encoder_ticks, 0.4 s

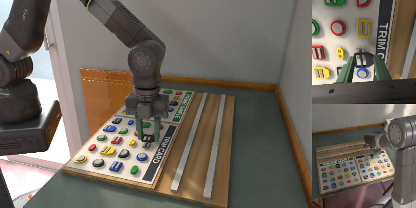R joints 24 44 87 0 49 86, 493 -260 56, 0 0 -100, 94 -34 0, 37. Torso joints 430. Camera 430 -854 439, 13 89 -43, 99 -15 -2
2316,2546,3043,2047,2601,3030,37,430

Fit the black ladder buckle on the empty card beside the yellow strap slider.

2312,2552,3052,2047,2587,3101,29,430
